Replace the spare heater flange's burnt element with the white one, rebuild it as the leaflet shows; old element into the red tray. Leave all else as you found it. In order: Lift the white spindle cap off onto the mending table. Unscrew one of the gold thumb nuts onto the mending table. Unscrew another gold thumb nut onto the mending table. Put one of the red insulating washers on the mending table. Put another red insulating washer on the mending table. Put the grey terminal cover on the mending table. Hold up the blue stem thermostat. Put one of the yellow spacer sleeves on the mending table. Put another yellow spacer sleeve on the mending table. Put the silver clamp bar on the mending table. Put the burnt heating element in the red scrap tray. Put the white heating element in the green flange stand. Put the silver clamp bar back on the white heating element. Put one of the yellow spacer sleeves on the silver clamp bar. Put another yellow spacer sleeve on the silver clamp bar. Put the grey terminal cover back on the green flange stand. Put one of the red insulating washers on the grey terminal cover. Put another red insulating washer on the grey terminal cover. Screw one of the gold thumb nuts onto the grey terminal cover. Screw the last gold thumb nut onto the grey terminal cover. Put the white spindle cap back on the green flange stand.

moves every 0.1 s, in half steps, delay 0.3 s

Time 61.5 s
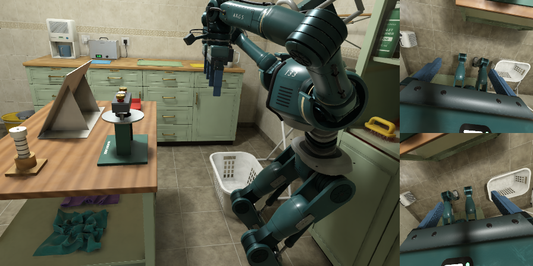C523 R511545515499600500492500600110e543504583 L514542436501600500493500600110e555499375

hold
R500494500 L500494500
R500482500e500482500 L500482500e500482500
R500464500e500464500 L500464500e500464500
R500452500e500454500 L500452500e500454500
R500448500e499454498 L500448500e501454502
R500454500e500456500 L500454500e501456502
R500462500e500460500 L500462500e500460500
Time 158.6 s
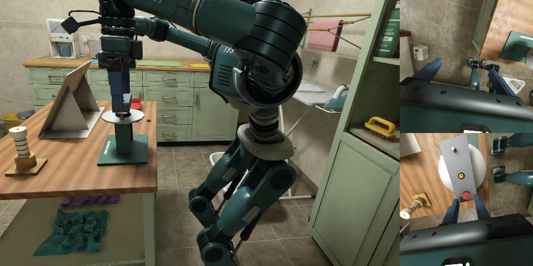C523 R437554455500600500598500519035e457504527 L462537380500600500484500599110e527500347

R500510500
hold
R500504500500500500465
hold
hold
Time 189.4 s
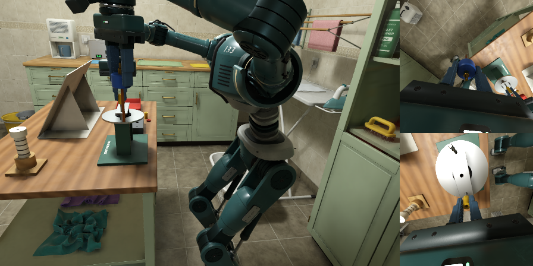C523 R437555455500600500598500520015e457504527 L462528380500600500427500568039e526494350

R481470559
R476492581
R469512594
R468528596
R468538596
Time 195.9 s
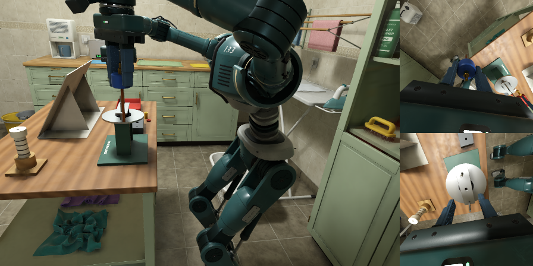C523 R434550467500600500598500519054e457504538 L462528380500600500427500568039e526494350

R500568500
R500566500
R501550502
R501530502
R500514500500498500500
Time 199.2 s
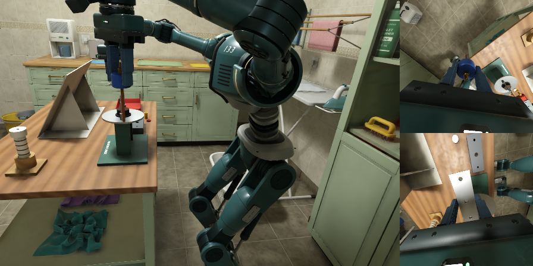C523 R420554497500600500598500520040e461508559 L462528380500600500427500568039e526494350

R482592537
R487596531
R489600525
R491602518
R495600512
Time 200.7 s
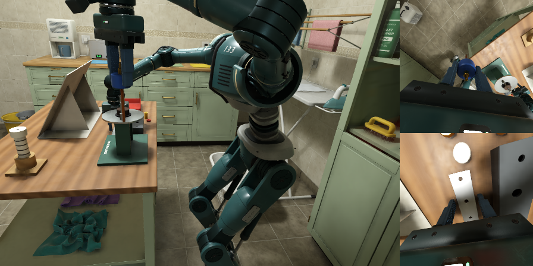C523 R412612513500600500598500519054e462534564 L462528380500600500427500568039e526494350

R500486500500500500504
R499468498
R501444496
R504424492
R506410486
R510406478
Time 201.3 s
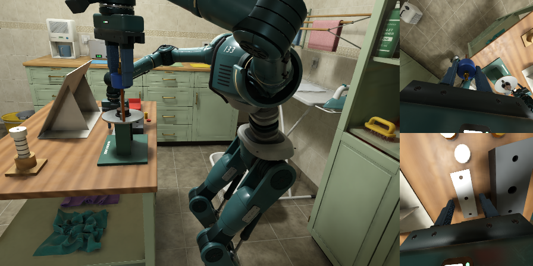C523 R412606512500600500598500519058e462531565 L462528380500600500427500568039e526494350

R512406473
R516406465
R520414456
R524418450e491454473
R527422445
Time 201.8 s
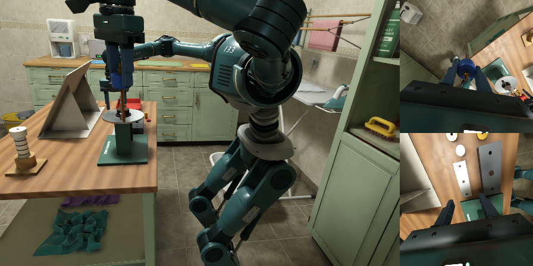C523 R415581506500600500598500519058e462521565 L462528380500600500427500568039e526494350

R529426440
R529432434
R532436429
R535444426
R536452423
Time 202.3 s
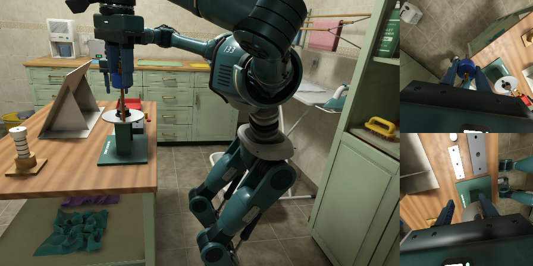C523 R423560490500600500598500519058e460510556 L462528380500600500427500568039e526494350

R537466425
R532478431
R524494450500498500500
R514506472
R505510490500500500500
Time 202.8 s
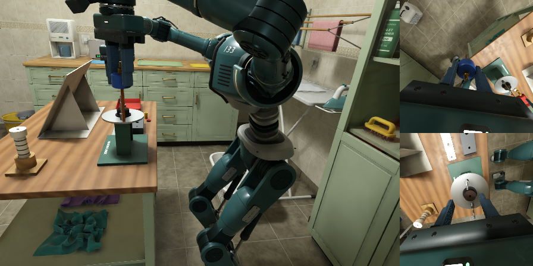C523 R433548471500600500598500519058e458504541 L462528380500600500427500568039e526494350

hold
hold
hold
hold
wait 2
R500514500
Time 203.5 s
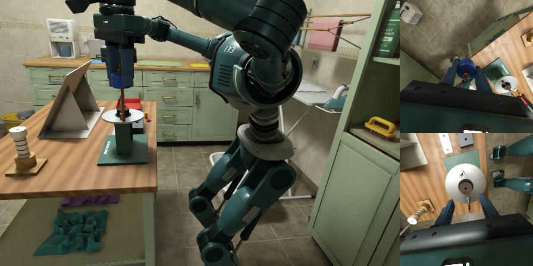C523 R435549467500600500598500520058e457504538 L462528380500600500427500568039e526494350

R500532500
R500556500
R500574500
R500582500
R501580502
R501560502
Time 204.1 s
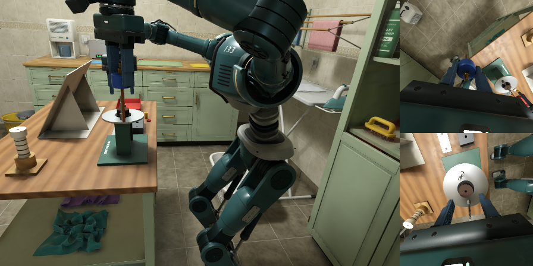C523 R434561467500600500598500520058e456509539 L462528380500600500427500568039e526494350

R500536500e499512503
R500514500
hold
hold
R500500500500500500460
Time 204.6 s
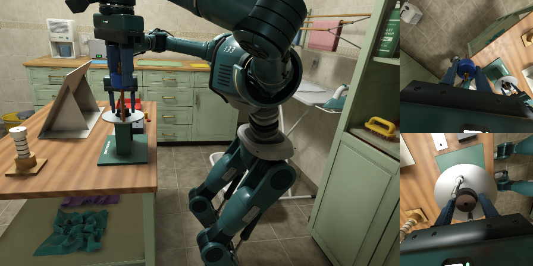C523 R434574467500600500598500519058e455515539 L462528380500600500427500568039e526494350

R500500500500500500460
R500500500500500500460
R502500499500500500460
R502500499500500500490
R500500500500500500490
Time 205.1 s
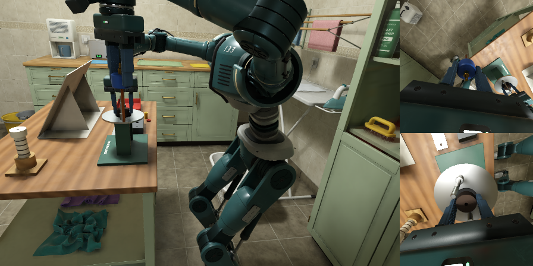C523 R434574467500600500598500519044e455515539 L462528380500600500427500568039e526494350

R500500500499500498490
hold
hold
R502500499500500500500
hold
hold
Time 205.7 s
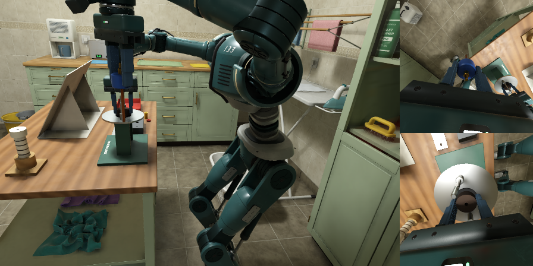C523 R434574467500600500598500519043e455515539 L462528380500600500427500568039e526494350

R500486500
R500468500
R500448500
R500438500
R500436500
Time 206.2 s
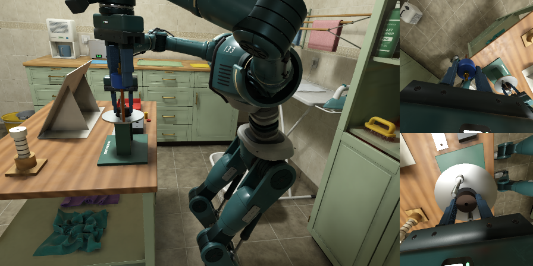C523 R434571467500600500598500519043e455514539 L462528380500600500427500568039e526494350

R500434500
R500434500
R499434498
R500436500
R498438501
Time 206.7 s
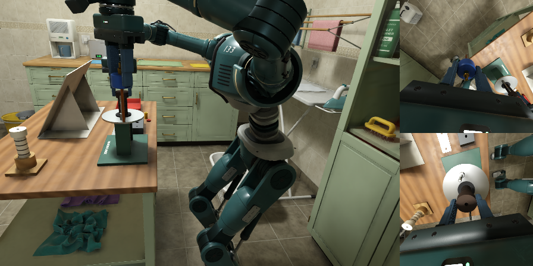C523 R434554467500600500598500519043e457506539 L462528380500600500427500568039e526494350

R485446507
R469458516503500501500
R450474541506500500500
R437484566509500501500
R437494585509500503500
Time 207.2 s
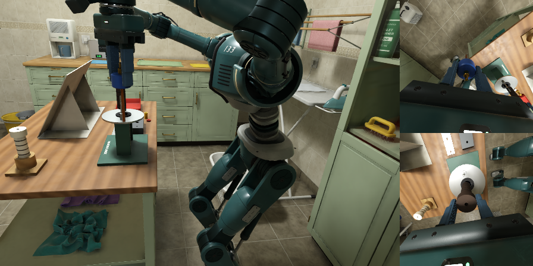C523 R431539469500600501598500519043e458500537 L462528380500600500427500568039e526494350

R444504594509500503500
R452512599511500503500e508502546
R455514603511500503500e511502549
R460516603513498502500
R466520603513498502500
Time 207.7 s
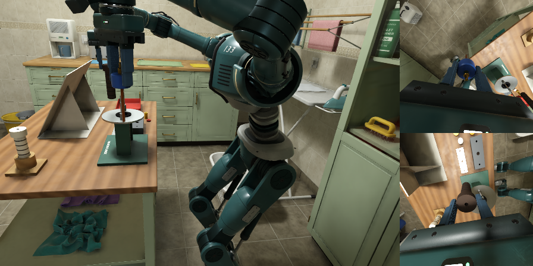C523 R416539491498599510598500520043e459500545 L462528380500600500427500568039e526494350

R470522604514500504500
R472524603516500503500
R474524603516500503500
R477526604514500504500
R479528605514498504500
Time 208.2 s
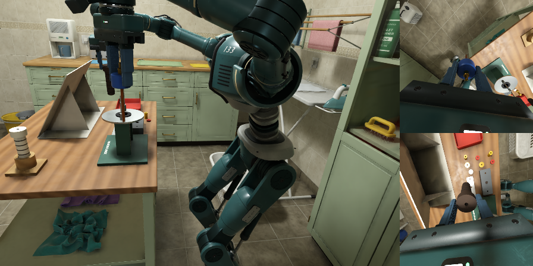C523 R406545519495597522598500520043e462503558 L462528380500600500427500568039e526494350

R481528605515498501500
R485530604515500501500
R489532602513500502500
R494534605513500502500e523510539
R497534602512500505500
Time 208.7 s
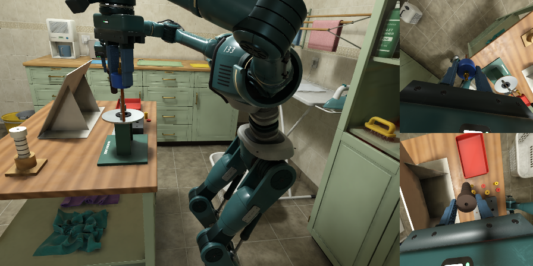C523 R400553548493593535598500521043e467507569 L462528380500600500427500568039e526494350

R501536602512500505500
R509540600511498503500
R519542593509498501500
R527542577507500502500
R525534553
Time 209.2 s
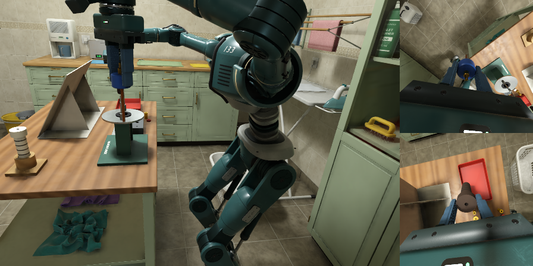C523 R399563576490589545598500522043e474512581 L462528380500600500427500568039e526494350

R520524529504500501500
R510512512
hold
hold
hold
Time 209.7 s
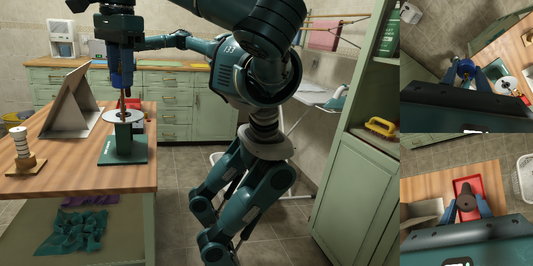C523 R405572589489587549598500522043e481516588 L462528380500600500427500568039e526494350

hold
R503510503
R504526507
R503542510
R502546508
R501540504
R502530499
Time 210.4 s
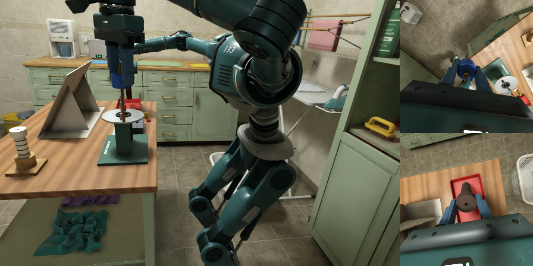C523 R405577590489587549598500522043e481518589 L462528380500600500427500568039e526494350

R503522489
R505518477
R507524468
R509536462
R509548462
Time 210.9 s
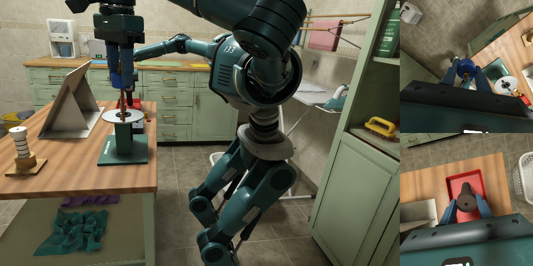C523 R406585589489586550598500522044e480520588 L462528380500600500427500568039e526494350

R510556465e482514485
R507554470499502498500e482512483
R507552477e484516484
R505552484e487518485
R505548488
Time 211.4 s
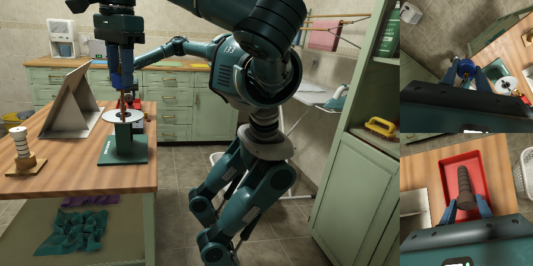C523 R408597579489586550598500522044e476523584 L462528380500600500427500568039e526494350

R502532493
R501520497496500499514
R500508500
hold
hold
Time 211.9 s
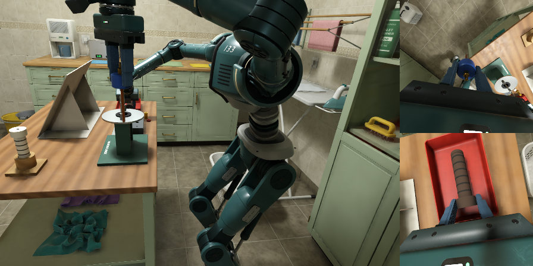C523 R409607576490586550598500521044e473527582 L462528380500600500427500568039e526494350

hold
hold
hold
hold
hold
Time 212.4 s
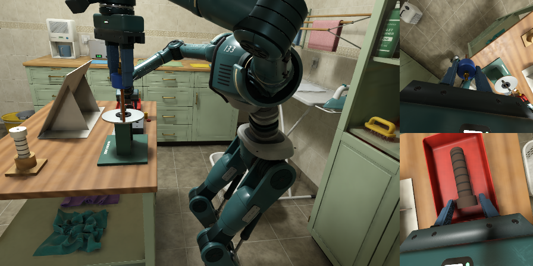C523 R409608576490587549598500521058e474527582 L462528380500600500427500568039e526494350

hold
R500488500
R500472500
R499450498
R504434499498500501500
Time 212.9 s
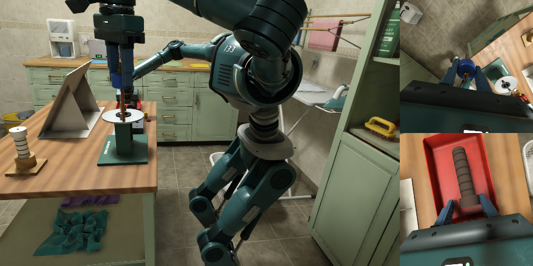C523 R409607576490587549598500521058e474527582 L462528380500600500427500568039e526494350

R517424501491500499500
R535420504484500497500
R554424504477500495500
R564432503472500492500
R570436503468500491500
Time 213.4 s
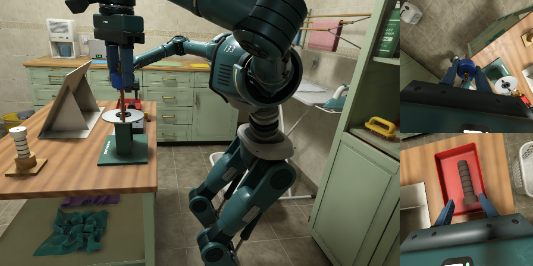C523 R413589576490590543598500521058e481521589 L462528380500600500427500568039e526494350

R575440503468500493500
R579442504470502493500
R581446504470502493500
R577452505474500491500
R571460505479500494500
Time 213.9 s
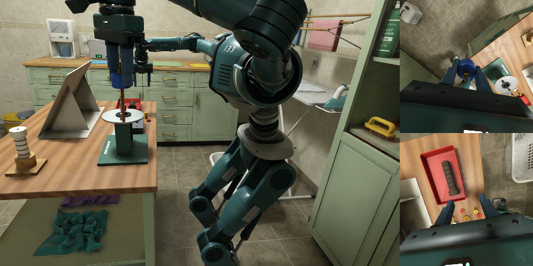C523 R432571577496598517598501521058e501520602 L462528380500600500427500568039e526494350

R554474504486500496500
R537488503492500496500
R517496501
hold
hold
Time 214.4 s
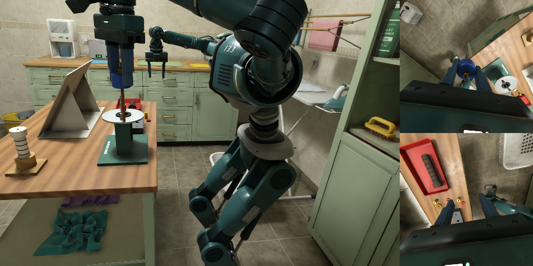C523 R448562578499600501598500522058e516524606 L462528380500600500427500568039e526494350

hold
hold
B499500503
B499502513
B499504528
B500506543
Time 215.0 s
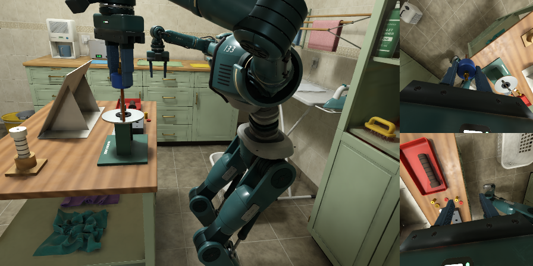C523 R449562578500600500598500522058e516524606 L462528380500600500427500568039e527494350

B499507555
B499509564
B498509568
B498510571
R501500502 B498510573
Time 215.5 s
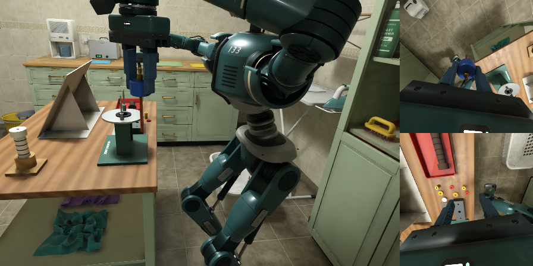C523 R434562556500600500593500538058e496524595 L481528363500600500416500554039e550494344

B498509569
B499508563
B499507552
B499505541
B499504527
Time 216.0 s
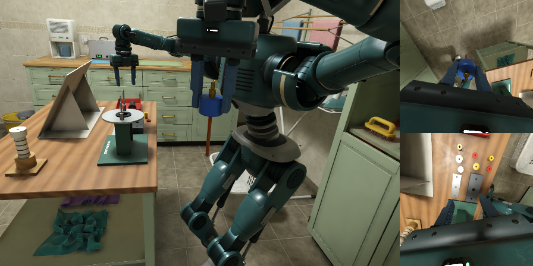C523 R420562518500600501580500561058e469524572 L514528343500600500405500531039e586494343

B500502513
B501501508
B503502516
B506504532
B508506546
